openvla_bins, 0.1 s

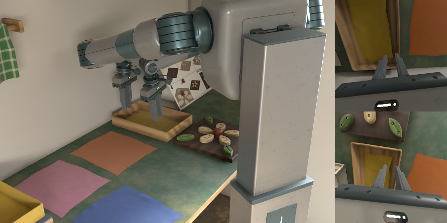R -44 20 1797, 12 83 55, -56 51 -65, 30. L -194 -23 1908, 2 90 43, -51 38 -77, 27. Base. Camera 890, -2 -90 -43

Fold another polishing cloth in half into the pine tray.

127 127 127 127 125 127 66 123 127 116 127 118 123 64 128 128 128
